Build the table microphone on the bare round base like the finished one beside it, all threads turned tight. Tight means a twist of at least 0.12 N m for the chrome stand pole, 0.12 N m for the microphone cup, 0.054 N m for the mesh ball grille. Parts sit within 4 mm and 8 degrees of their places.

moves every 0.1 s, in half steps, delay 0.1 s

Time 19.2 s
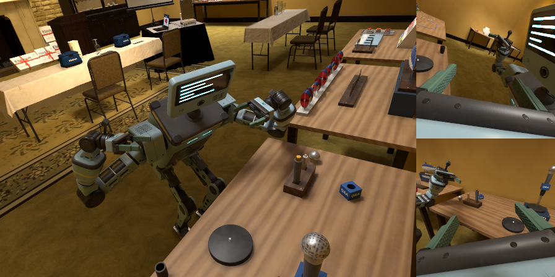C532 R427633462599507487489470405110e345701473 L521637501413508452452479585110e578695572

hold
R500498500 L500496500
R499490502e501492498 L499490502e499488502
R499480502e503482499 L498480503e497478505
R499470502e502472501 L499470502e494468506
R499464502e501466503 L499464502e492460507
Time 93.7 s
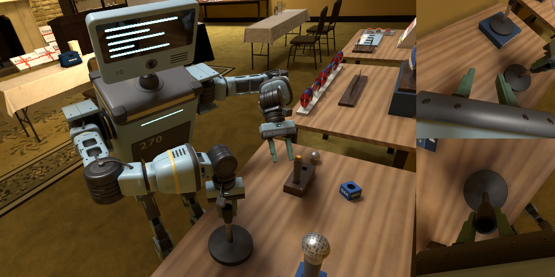C532 R498667398500600500401500513034e422608382 L548641426505571430400500493041e567614538

R500500500501612498500
R500500500500612500500
R500500500500594500500
R500500500500550500500
R500500500500514500500
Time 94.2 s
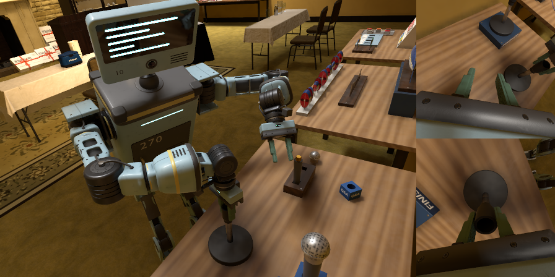C532 R498667398500600500453500588034e422608382 L548640426505571430400500493041e567614538

hold
hold
R500500500500500500514
hold
hold
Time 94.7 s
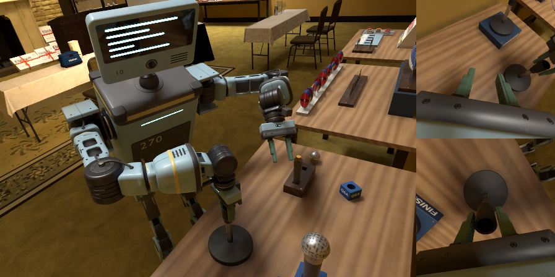C532 R498667398500600500455500589048e422608382 L548640426505571430400500493041e567614538

hold
R500500500498482499500
R500500500498438499500
R500500500500404500500
R500500500500392500500
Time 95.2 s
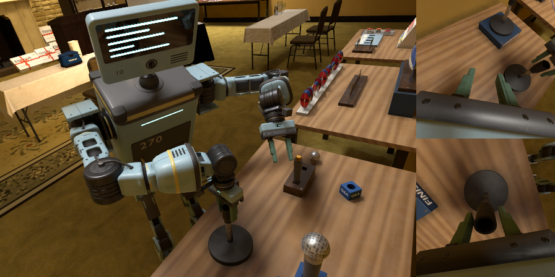C532 R498667398500600500423500563048e422608382 L548640426505571430400500493041e567614538

R500500500500388500500
R500500500500388500500
R500500500499388502500
R501500498497388501500e502494501
R500500500498388499500
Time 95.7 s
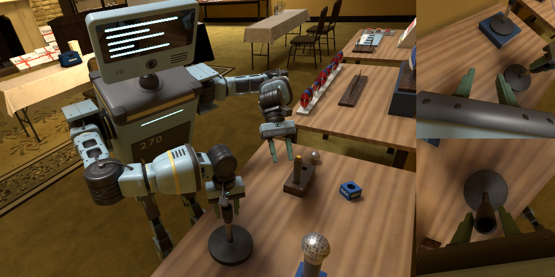C532 R498667398500600499407500463048e422608382 L548641426505571430400500493041e567614538

R500500500500388500500
R500500500500388500500
R500500500500388500500
R500500500500388500500
R500500500500388500500
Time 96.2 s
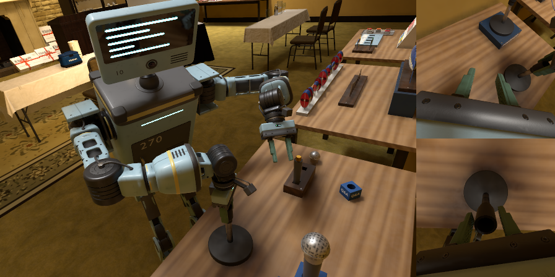C532 R498667398500600500487500401048e422609382 L548640426505571430400500493041e567614538

R500500500497388501500
R500500500498390499500
R500500500500390500500
R500500500499388502500
R500500500499388502500
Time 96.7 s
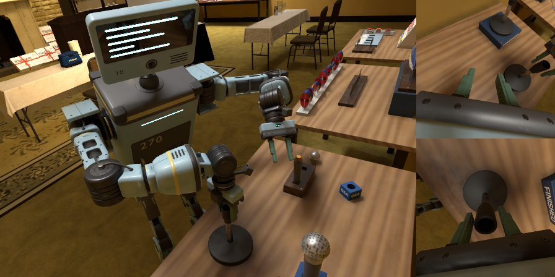C532 R498667398500600499580500440048e422609382 L548640426505571430400500493041e567614538

R500500500500388500500
R500500500500388500500
R500500500500388500500e500494500
R500500500500388500500
R500500500500388500500
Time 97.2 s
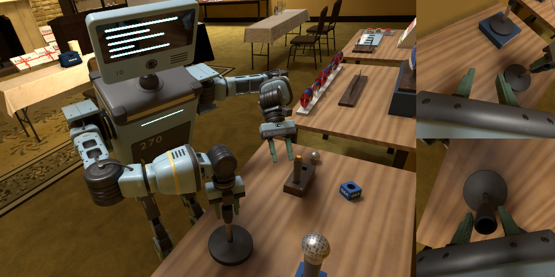C532 R498667398500600500591500541048e422609382 L548640426505571430400500493041e567614538

R500502500499388502500
R500500500497388501500
R500500500500388500500
R500500500500396500481
R500500500500436500500
